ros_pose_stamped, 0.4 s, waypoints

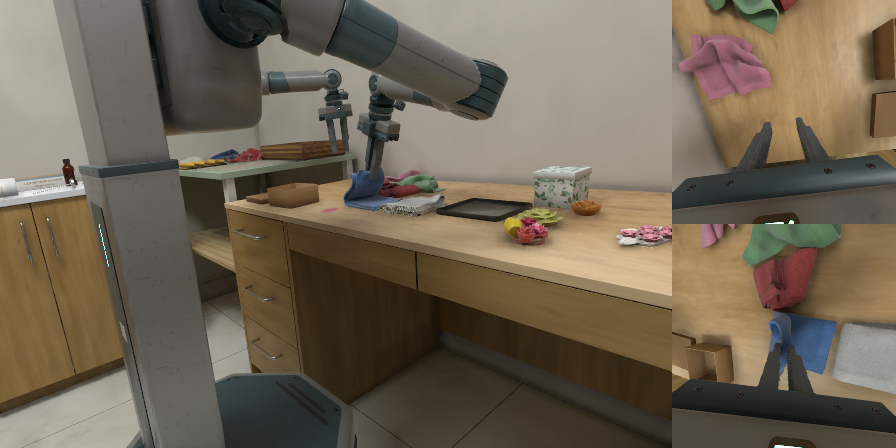R 540 38 822, 2 32 -95, -6 -95 -32, 12. L 724 395 881, 7 0 -100, -100 4 -7, 45. Base. Camera -282 -832 962, 60 77 -23, 77 -63 -9
right_pose: {position: {x: 0.5400, y: 0.0378, z: 0.8223}, orientation: {x: -0.987, y: 0.031, z: -0.004, w: 0.161}}
right_gripper: {position: 0.0125}
left_pose: {position: {x: 0.7245, y: 0.3950, z: 0.8813}, orientation: {x: -0.694, y: 0.719, z: -0.026, w: 0.025}}
left_gripper: {position: 0.0452}
base: {forward: 0.0000, left: 0.0000, turn_left: 0.000}

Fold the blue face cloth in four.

right_pose: {position: {x: 0.5360, y: -0.0043, z: 0.7935}, orientation: {x: -0.971, y: 0.030, z: -0.006, w: 0.239}}
right_gripper: {position: 0.0086}
left_pose: {position: {x: 0.7239, y: 0.3949, z: 0.8811}, orientation: {x: -0.698, y: 0.715, z: -0.024, w: 0.025}}
base: {forward: 0.0002, left: -0.0002, turn_left: 0.000}
